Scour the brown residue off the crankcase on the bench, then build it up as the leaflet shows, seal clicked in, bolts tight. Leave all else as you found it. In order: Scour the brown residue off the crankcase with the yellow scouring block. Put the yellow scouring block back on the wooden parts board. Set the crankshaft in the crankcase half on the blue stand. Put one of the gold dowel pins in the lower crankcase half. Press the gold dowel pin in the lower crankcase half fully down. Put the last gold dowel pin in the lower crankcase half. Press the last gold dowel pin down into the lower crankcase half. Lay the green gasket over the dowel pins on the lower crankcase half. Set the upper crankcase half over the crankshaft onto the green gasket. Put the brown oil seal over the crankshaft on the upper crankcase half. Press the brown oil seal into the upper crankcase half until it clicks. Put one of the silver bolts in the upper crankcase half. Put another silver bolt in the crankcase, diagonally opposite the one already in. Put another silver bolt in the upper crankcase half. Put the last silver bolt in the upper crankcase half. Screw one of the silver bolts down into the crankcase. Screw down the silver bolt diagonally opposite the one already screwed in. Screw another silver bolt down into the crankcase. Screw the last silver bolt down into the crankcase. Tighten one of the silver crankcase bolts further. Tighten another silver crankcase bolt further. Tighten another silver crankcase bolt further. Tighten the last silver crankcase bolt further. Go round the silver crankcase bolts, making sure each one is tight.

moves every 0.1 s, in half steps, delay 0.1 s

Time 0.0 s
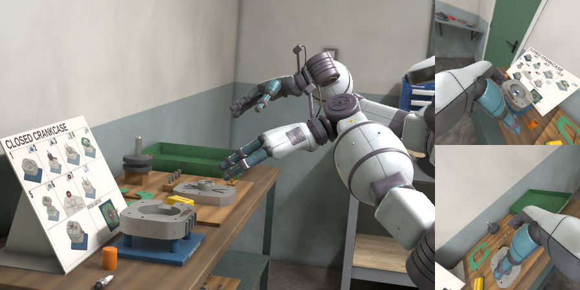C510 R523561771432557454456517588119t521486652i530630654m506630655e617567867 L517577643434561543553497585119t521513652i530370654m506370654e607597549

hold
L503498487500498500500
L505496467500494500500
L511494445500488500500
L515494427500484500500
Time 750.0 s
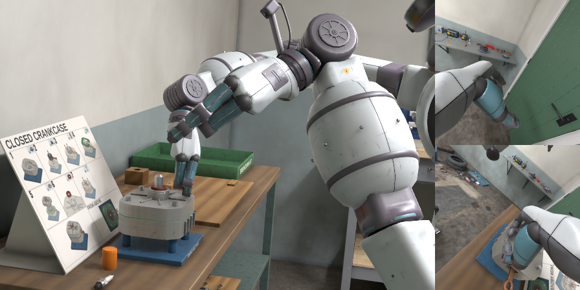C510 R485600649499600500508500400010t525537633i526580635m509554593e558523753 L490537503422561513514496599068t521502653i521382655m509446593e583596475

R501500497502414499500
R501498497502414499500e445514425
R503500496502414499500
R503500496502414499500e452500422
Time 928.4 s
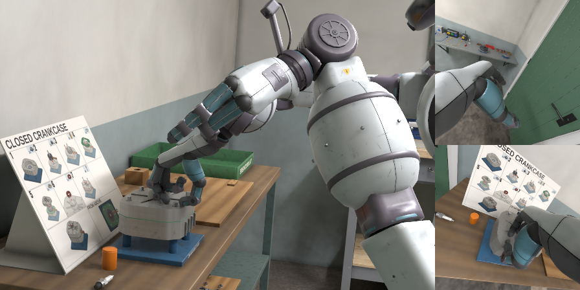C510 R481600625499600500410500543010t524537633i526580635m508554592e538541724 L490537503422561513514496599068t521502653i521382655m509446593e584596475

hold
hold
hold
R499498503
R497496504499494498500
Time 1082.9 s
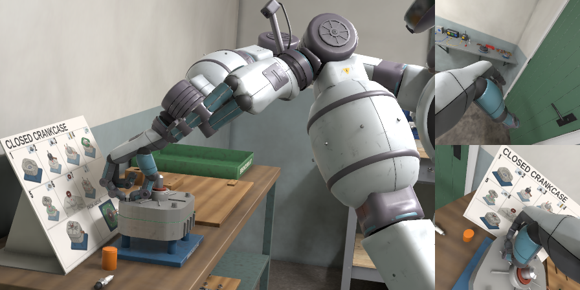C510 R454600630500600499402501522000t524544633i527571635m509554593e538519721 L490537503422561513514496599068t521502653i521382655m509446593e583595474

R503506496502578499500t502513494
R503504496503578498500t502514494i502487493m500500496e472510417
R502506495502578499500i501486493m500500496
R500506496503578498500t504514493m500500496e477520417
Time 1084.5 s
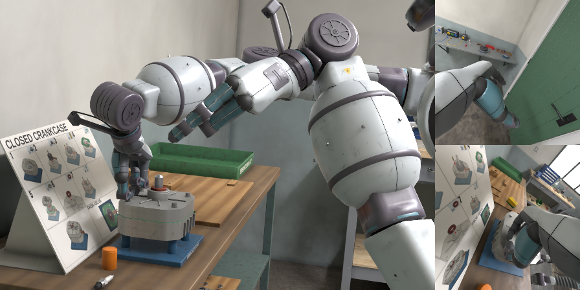C510 R455599628500600500534500594000t522545632i527569636m509556579e527528677 L490537503421561513514496599068t521502653i521382655m509446593e584595474

hold
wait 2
R500500500
hold
hold
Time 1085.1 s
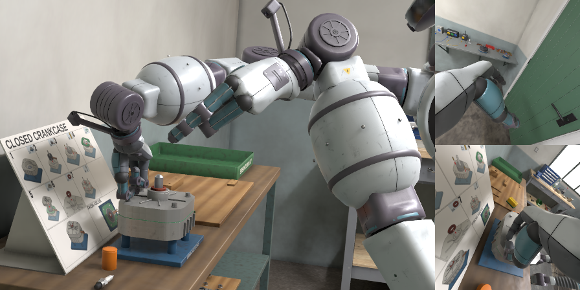C510 R455599628500600500534500594000t522545633i527569636m509556579e527528677 L490537503422561513514496599068t521502653i521382655m509446593e584595474

hold
R500500500
Rt507515493i503486491
hold
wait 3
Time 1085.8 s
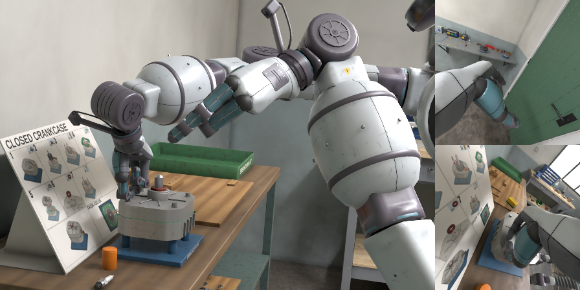C510 R455599628500600500534500594000t523544633i527569636m509556579e527528677 L490537503422561513514496599068t521502653i521382655m509446593e584595474

Rt504510495i502490494
Rt501503499i500497499
Rt500499500i500501500
hold
Rt500499500i500502500
Rt500498500
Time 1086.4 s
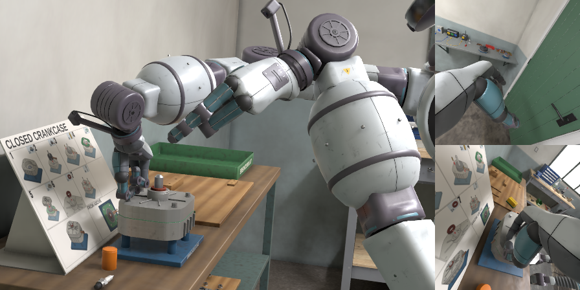C510 R455599628500600500534500594000t523544633i527569636m509556579e527528677 L490537503422561513514496599068t521502653i521382655m509446593e584595474

Rt500496500i499504500
Rt501492500i499508500m500499505
Rt501494500i499508500m500500507
Rt501497500m500500507
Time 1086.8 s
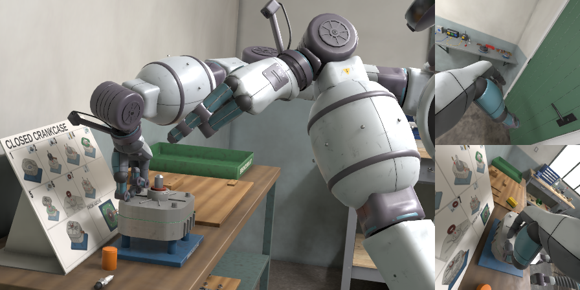C510 R455599628500600500534500594007t523538633i526576636m509555581e527528677 L490537503422561513514496599068t521502653i521382655m509446593e584595474

Rm500500507
Rm500499506
Rm500499505
Ri500500499m500499503
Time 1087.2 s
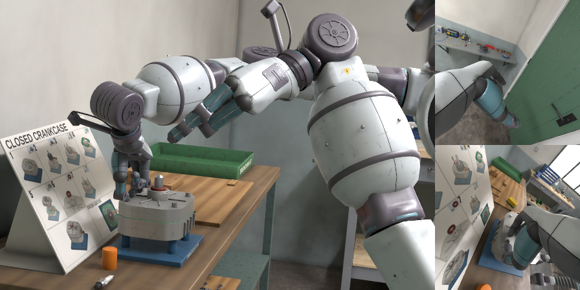C510 R455599628500600500534500594010t524537633i526579636m509555590e527528677 L490537503422561513514496599068t521502653i521382655m509446593e584595474

hold
Rm500500501
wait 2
R499496498
R496490497e501488493
R496488497500498500500e501484493
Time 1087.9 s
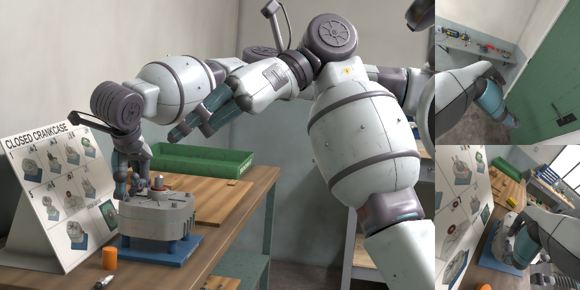C510 R455598628500600500534500594010t524537633i526579635m509554593e527528677 L490537503422561513514496599068t521502653i521382655m509446593e584595474

R497490499500494500500
R499496498500486500500
R500498500500480500500
R500500500500472500500e501506527
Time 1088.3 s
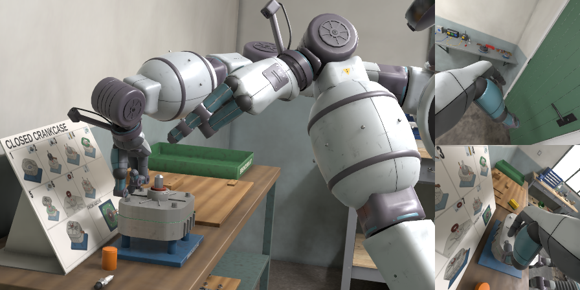C510 R454597628500600500528500596010t524537633i526579635m509554593e527525677 L490537503422561513514496599068t521502653i521382655m509446593e584595474

R499500503500466500500
R499500503500462500500
R498496501498460501500e503498537
R500498500498460501500
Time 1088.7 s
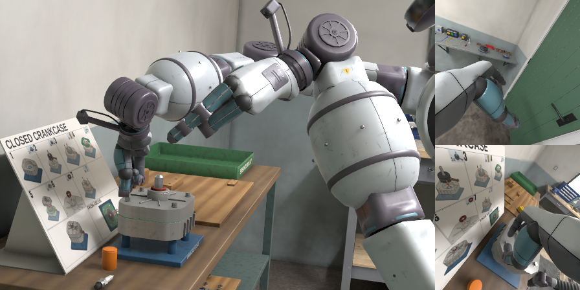C510 R454597628500600500504500600010t524537633i526579635m509554593e527525682 L490537503422561513514496599068t521502653i521382655m509446593e584596474

R500502500500460500500e508470530
R498500501501460502500e509450525
R500498500500460500500
R501502502500460500500
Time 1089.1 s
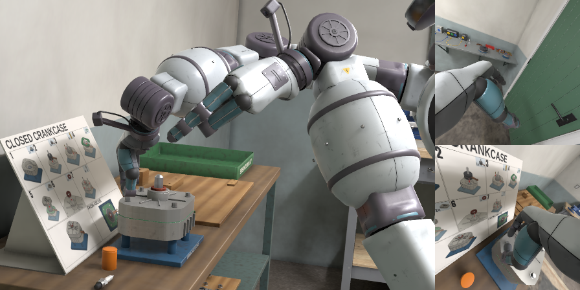C510 R454597628500600500476500597010t524537633i526579635m509554593e529520689 L490537503422561513514496599068t521502653i521382655m509446593e584595475

R499498503498458501500
R498498501498458501500
R498500501498460501500
R500500500498460501500
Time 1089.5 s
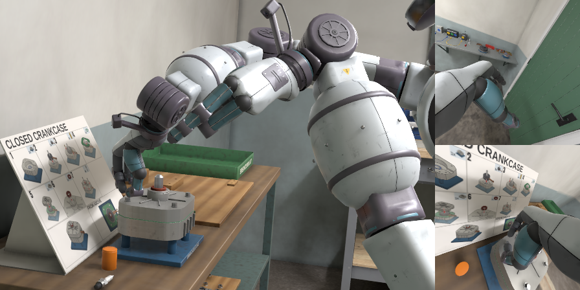C510 R454596628500600500449500586010t524537633i526579635m509554593e530517696 L490537503422561513514496599068t521502653i521382655m509446593e584596475

R498500501500460500500
R498500501500460500500
R498500501498460501500
R499500503498460501500
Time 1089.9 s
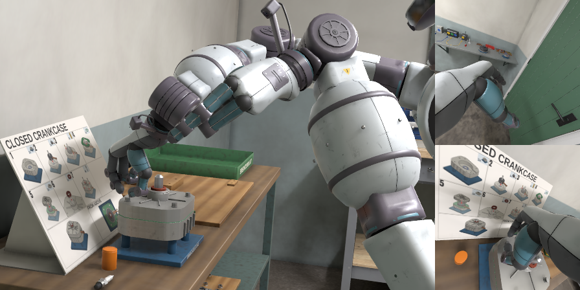C510 R454597628500600501427500568010t524537633i526579635m509554593e532516704 L490537503422561513514496599068t521502653i521382655m509446593e584595475

R499498503498460501500
R500500500499458498500
R500500500497458499500
R498500501498460501500e516496541
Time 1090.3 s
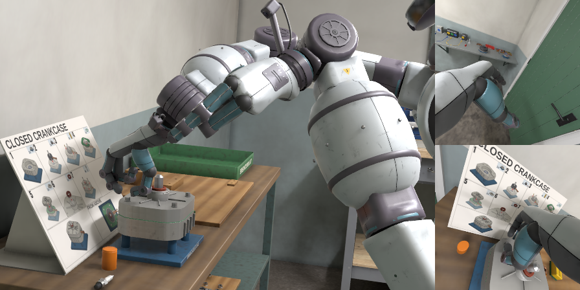C510 R453597628501600501410500544010t524537633i526579635m509554593e535516712 L490537503422561513514496599068t521502653i521382655m509446593e584595475

R499500503498462501500
R498498501498464501500
R498500501498468501500
R498500501500476500500
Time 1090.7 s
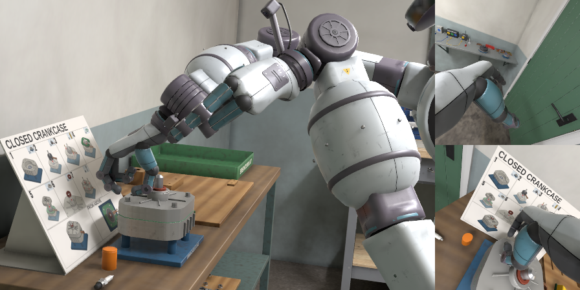C510 R453596629500600500402500518010t524537633i526579635m509554593e538516720 L490537503422561513514496599068t521502653i521382655m509446593e584595474

R500502500499482498500
R500500500
R500500500498496501500
hold
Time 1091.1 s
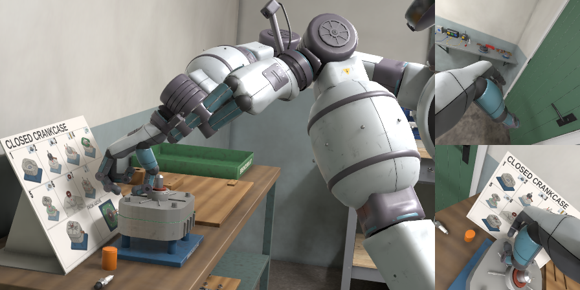C510 R453597629500600500400500508010t524537633i526579635m509554593e539517723 L490537503422561513514496599068t521502653i521382655m509446593e584595474

hold
R501500502t500502500i500498500
R504498503t500505500i500496500
R504498503i500496500
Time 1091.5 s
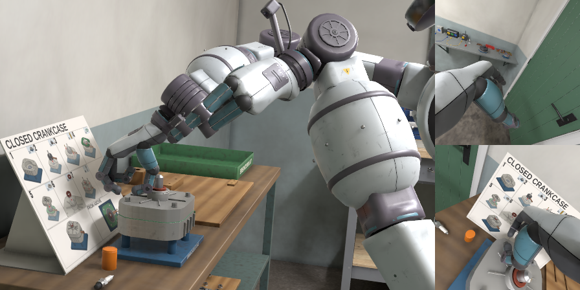C510 R453597629500600500400500507008t524538633i526578635m509554593e539517724 L490537503422561513514496599068t521502653i521382655m509446593e584595474

R501498502i500495500
Rt500503500i500495500
hold
Rt500503500i500495500
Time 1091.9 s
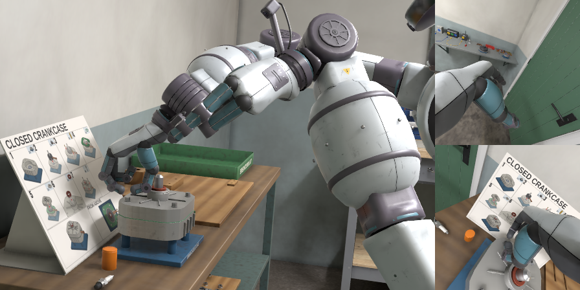C510 R453596629500600500400500507001t524542633i527572635m509554593e539517724 L490537503422561513514496599068t521502653i521382655m509446593e584595474

Rt500503500i500495500
Rt500504500i501495500
Rt500504500i500496500
R500502500499498498500t500504500
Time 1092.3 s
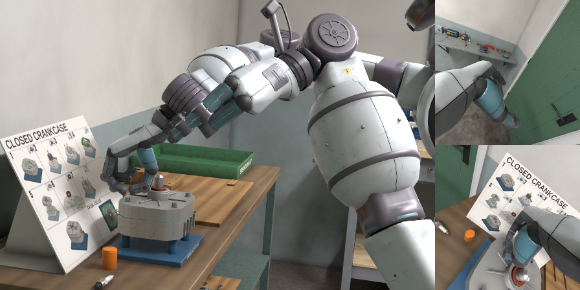C510 R453596629500600500400500507000t524546634i528567635m509554593e539517724 L490537503422561513514496599068t521502653i521382655m509446593e584595474

R500504500t500504500
R500506500t500501499i500499499e501492497
R500506500t501503498i501496498m500500498e500492496
R500504500t501502499i501497499m500500496e499498498
